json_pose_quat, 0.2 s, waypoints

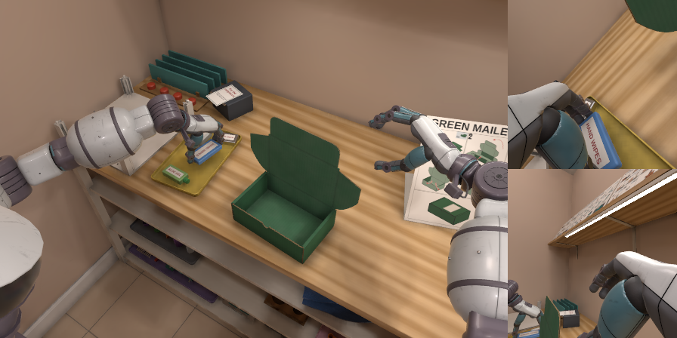R 877 -163 1123, -6 82 -57, 60 49 64, 74, tips 21 11 153, 30 105 155, 6 105 155. L 824 371 860, 3 17 -99, -99 12 0, 99, tips 22 1 154, 30 -119 155, 6 -119 154. Base. Camera 171 -375 1770, 53 44 -72, 61 -79 -4
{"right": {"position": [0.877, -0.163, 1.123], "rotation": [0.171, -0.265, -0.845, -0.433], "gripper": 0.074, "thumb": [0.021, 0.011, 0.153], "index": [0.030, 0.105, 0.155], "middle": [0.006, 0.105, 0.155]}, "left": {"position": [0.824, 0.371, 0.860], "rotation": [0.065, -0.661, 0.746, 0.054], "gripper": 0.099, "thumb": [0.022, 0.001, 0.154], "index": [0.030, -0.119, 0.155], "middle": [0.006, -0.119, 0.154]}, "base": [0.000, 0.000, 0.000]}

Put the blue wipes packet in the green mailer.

{"right": {"position": [0.877, -0.163, 1.122], "index": [0.030, 0.106, 0.155]}, "left": {"position": [0.821, 0.368, 0.907], "rotation": [0.066, -0.649, 0.756, 0.054], "gripper": 0.084, "thumb": [0.022, -0.013, 0.155], "index": [0.030, -0.111, 0.156], "middle": [0.006, -0.113, 0.155]}}
